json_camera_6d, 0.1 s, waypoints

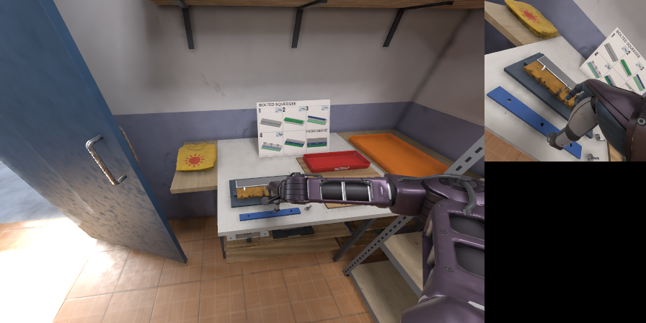R 111 144 592, -2 76 65, -12 -65 75, 45, tips 13 0 102, 13 78 103, 5 37 62, -8 34 55, -18 33 50. Base. Camera 556, 0 -78 -62
{"arm": {"position": [0.111, 0.144, 0.592], "rotation": [-0.992, 0.061, -0.110, -0.124, -0.646, 0.753], "gripper": 0.045, "thumb": [0.013, 0.000, 0.102], "index": [0.013, 0.078, 0.103], "middle": [0.005, 0.037, 0.062], "ring": [-0.008, 0.034, 0.055], "little": [-0.018, 0.033, 0.050]}, "base": [0.000, 0.000, 0.000]}

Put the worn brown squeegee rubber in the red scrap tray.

{"arm": {"position": [0.123, 0.130, 0.621], "rotation": [-0.992, 0.069, -0.106, -0.123, -0.703, 0.700], "gripper": 0.030, "thumb": [0.013, 0.012, 0.090], "index": [0.013, 0.067, 0.091], "middle": [0.005, 0.037, 0.063], "ring": [-0.009, 0.034, 0.055], "little": [-0.018, 0.033, 0.049]}, "base": [0.000, 0.001, 0.000]}
